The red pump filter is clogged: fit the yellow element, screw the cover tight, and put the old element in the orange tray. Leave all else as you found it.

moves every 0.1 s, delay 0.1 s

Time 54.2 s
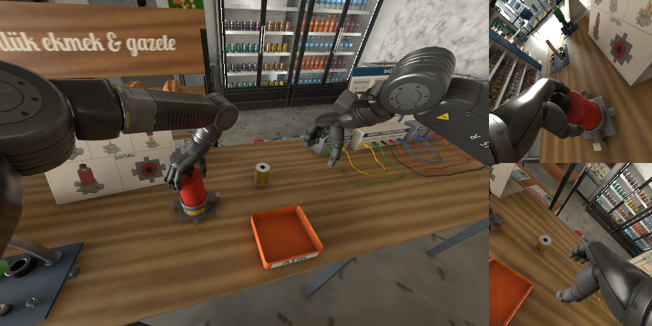C540 R551564338500600500469500595077t515501624i521593625m504593625r488594622l473595607e620545275 L460589336500600500587500550068t516494624i521410625m503411625r487419622l472417610e437521288

L499499499500486500500
L499499499500494500500
Lt501467495m501512498r500501500
L500499499500499500500
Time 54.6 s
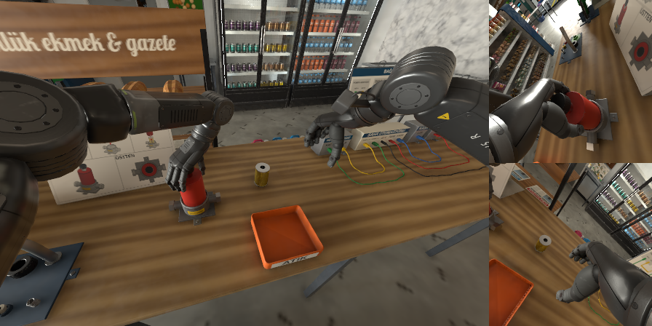C540 R551564338500600500469500595077t515501624i521593625m504593625r488594622l473595607e620545275 L460589336500600500576500565068t516494625i521411625m503411625r487419622l472417610e438525290

hold
Lt501470496i499521498m501511498r500502500
L499499499500501500500t500486500i500509500m501505500r500501500
L499499499500502500500t500501500i500499500m499500500r500499500
L499499499500504500500t500501500m500499500l500499500
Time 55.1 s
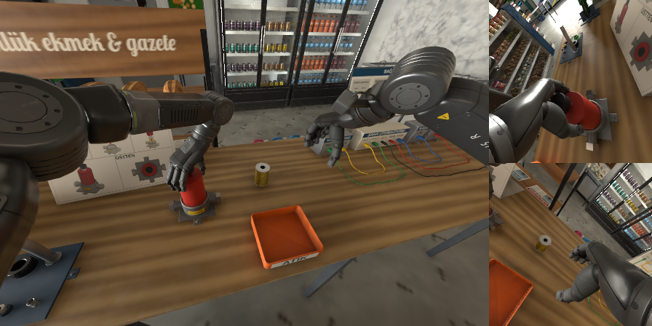C540 R551564338500600500469500595077t515501624i521593625m504593625r488594622l473595607e620545275 L460589336500600500576500565068t515494624i521410625m503411625r487419622l472417610e438525290

L499499499500506500500t500501500i500498500m500498500r500498500l500498500e503495498
L499499499500512500500t500501500i500498500m500498500r500497500
L500498499500522500500t500503500i500497500m500496500r500496500l500496500
L500499498500535500500t500507500i500494500m501494500r500488500l500491498
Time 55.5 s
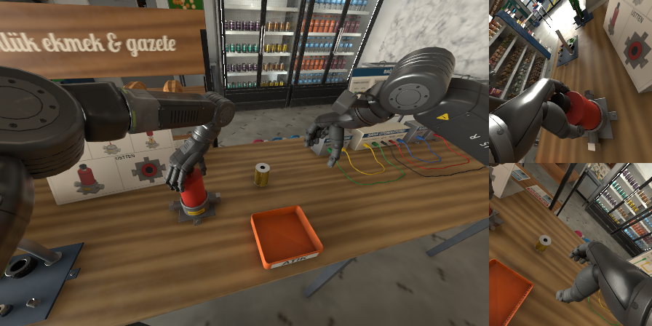C540 R551564338500600500469500595077t515501624i521593625m504593625r488594622l473595607e620546275 L460589336500600500584500554074t516497624i521407625m503408626r487416622l472415610e438522289

L500499498500547500500r500488500
L500498498500555500500t499503500i500498500m501498500l500493497e476479485
L500498498500557500500i500502500e465488486
L500499497500557500500m500501500
